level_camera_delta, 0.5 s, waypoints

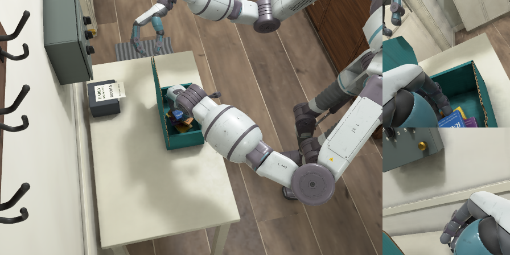R -140 1093 1022, 10 62 -78, -99 0 -12, 28, tips 22 33 153, 30 82 155, 6 83 154. L -27 1247 854, -1 100 1, 52 1 -85, 34, tips 21 -27 153, 30 -81 154, 6 -82 155. Base. Camera 1331, 1 85 53, 100 -1 0

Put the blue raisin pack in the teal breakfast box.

R500500500i500500500 L500502500500500500503t500501500i500498500m500498500 B500500500
